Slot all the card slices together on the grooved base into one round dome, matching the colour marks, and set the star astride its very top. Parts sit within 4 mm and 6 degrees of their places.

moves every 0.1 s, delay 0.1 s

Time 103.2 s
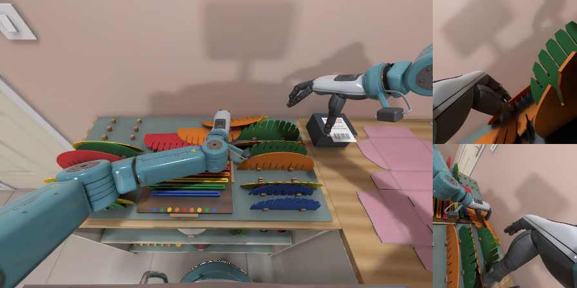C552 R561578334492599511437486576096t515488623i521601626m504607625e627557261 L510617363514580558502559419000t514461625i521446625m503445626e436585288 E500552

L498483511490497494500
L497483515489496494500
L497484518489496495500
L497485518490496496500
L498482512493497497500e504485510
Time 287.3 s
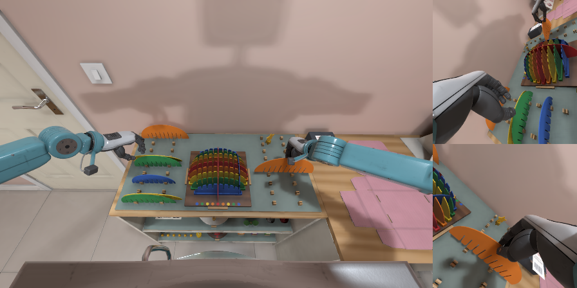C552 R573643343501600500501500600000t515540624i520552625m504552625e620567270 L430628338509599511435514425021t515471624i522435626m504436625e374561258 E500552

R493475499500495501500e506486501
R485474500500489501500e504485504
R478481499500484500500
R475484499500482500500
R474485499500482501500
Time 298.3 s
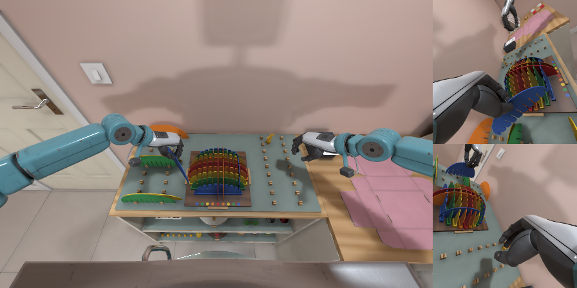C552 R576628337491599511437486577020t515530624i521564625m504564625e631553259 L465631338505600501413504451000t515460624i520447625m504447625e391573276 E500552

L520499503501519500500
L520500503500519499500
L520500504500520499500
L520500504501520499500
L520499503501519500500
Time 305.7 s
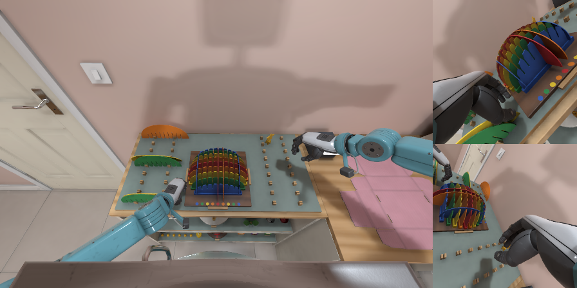C552 R576628337491599511437486577020t515530624i521564625m504564625e631553259 L468664315501599514484514402026t515473624i522433625m504432625e408606237 E500552

L494508501
L492505501
L491503501
L492502502498499500500
L495500505494499501500
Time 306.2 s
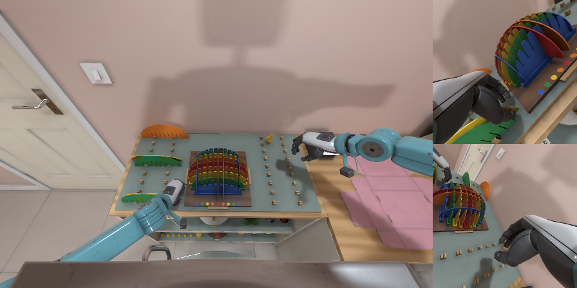C552 R576628337491599511437486577020t515530624i521564625m504564625e631553259 L465668315501599514484514402026t515473624i522433625m504432625e407605237 E500552

L497497508491499501500
L496493508490499500500
L494491507489499500500
L490490508488498500500
L486489509487497500500
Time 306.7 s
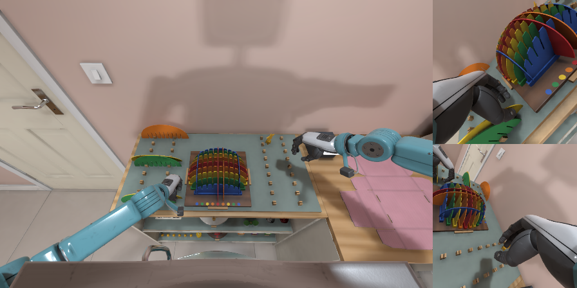C552 R576628337491599511437486577020t515530624i521564625m504564625e631553259 L462666318500600499486499401026t515473624i522433625m504432625e405603245 E500552

L483489509488497501500
L482490508490497501500
L482491507492497501500
L482492507493497501500e491490512
L481493507494497501500
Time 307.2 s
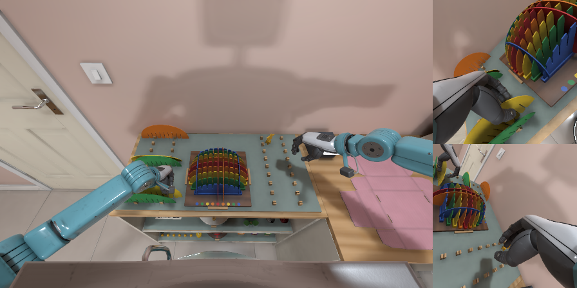C552 R576628337491599511437486577020t515530624i521564625m504564625e631553259 L453660321500598479492479402026t515473624i522433625m504432625e402599254 E500552

L479494506495498501500
L479495504496498501500
L478496503497497501500
L479498502498497501500
L481499501499498501500
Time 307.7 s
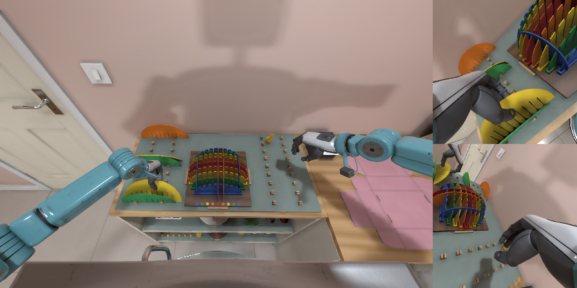C552 R576628337491599511437486577020t515530624i521564625m504564625e631553259 L442657324499596471497471404026t515473624i522433625m504432625e397594257 E500552

L489500500499499500500
hold
hold
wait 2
Lt500498500i500502500m500503500
Lt500496500i500504500m500505500
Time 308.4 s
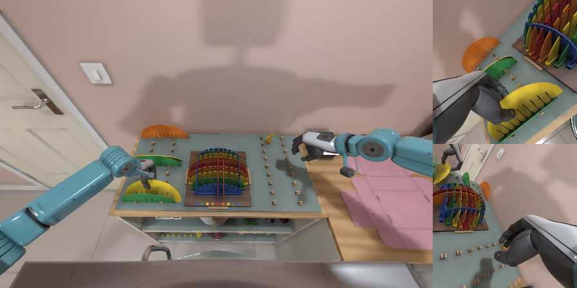C552 R576628337491599511437486577020t515530624i521564625m504564625e631553259 L437657324499595470499470405026t515473624i522433625m504432625e395593256 E500552

Lm500505500
Lt500496500i500504500m500505500
Lt500497500i500504500m500505500
Lt500497500i500504500m500505500
Lt500497500i500504500m500506499
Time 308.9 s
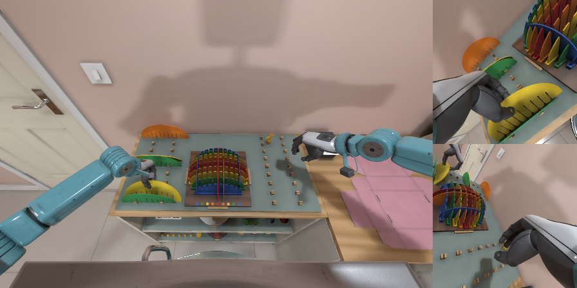C552 R576628337491599511437486577020t515530624i521564625m504564625e631553259 L437657324499595470499470405015t515469624i522438625m504439626e395593256 E500552

Lt500497500i500504500m500506499
Lt500497500i500504500m500505500
Lt500497500i500504500m500504500
Lt500496500i500505500m500504500
Lt500496500i500505500m500503500
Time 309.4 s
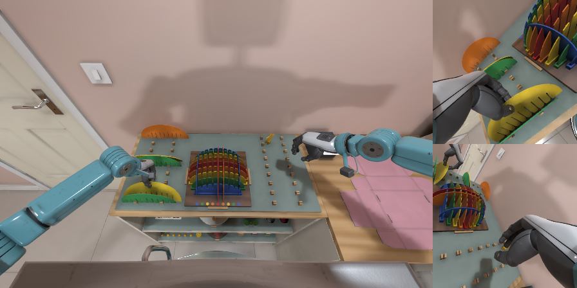C552 R576628337491599511437486577020t515530624i521564625m504564625e631553259 L437657324499595470499470405004t515465624i522444625m504447625e395593256 E500552

Lt500496500
Lt500498499i499501499m500501499
Lt501495498i499503498m500502498
Lt501491496i499505497m500504497
Lt501491497m500503498
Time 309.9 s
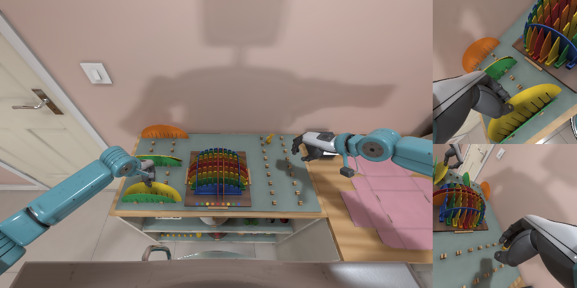C552 R576628337491599511437486577020t515530624i521564625m504564625e631553259 L437657324499595470499470405000t515462624i521448625m504448625e395593256 E500552

L500499500
L500498500m501503499
L500497501
hold
L500498501
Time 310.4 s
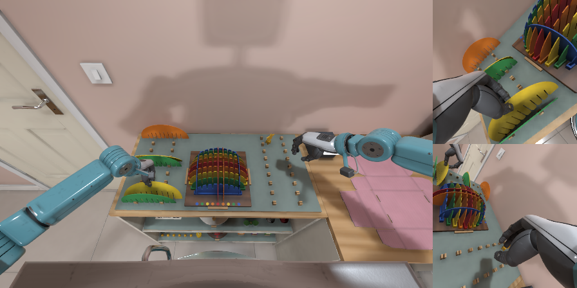C552 R576628337491599511437486577020t515530624i521564625m504564625e631553259 L437656324499595470499470405000t515461624i521448624m504449625e395593256 E500552

L500498501
hold
hold
hold
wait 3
L500498495504500500500
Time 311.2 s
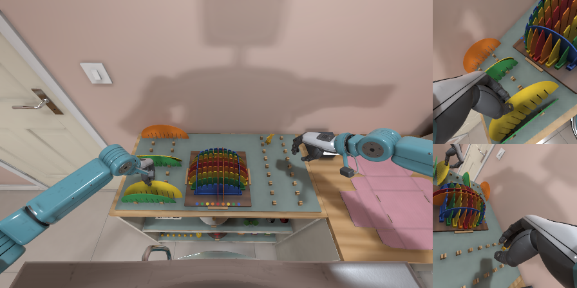C552 R576628337491599511437486577020t515530624i521564625m504564625e631553259 L437656325499595470499470405000t515461624i521448624m504449625e395593257 E500552

L500497490508500500500
L500495486511500500500
L500492485511500500500
L500486491508500500500
L500480498504500500500
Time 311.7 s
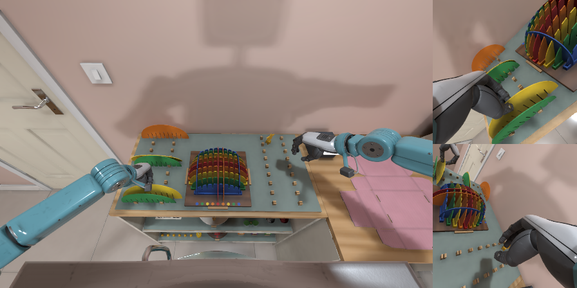C552 R576628337491599511437486577020t515530624i521564625m504564625e631553259 L437653319499599485499485401000t515461624i521448624m504449625e390592248 E500552

L500478501
L500481502
L500488502t500492497i500504499m500504498
hold
hold
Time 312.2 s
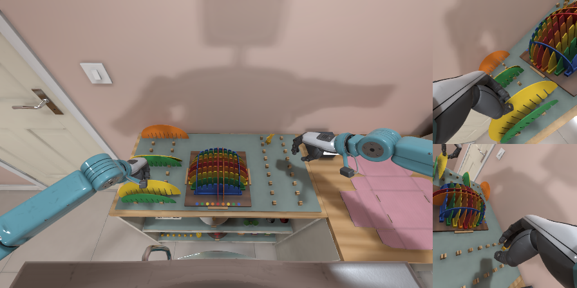C552 R576628337491599511437486577020t515530624i521564625m504564625e631553259 L437644320499599487499487401000t515461624i521448625m504449625e388589248 E500552

hold
L506498502501505499500
L512495504501510499500
L517493506501514498500
L520492507502517498500
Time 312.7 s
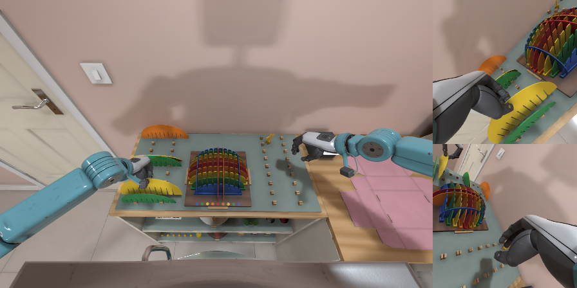C552 R576628337491599511437486577020t515530624i521564625m504564625e631553259 L441643321499599488489488401000t515461623i521448625m504449625e388589249 E500552

L521492508502518498500
L522491508502518498500
L522491507502518498500
L521491507502518498500
L521491508501518498500
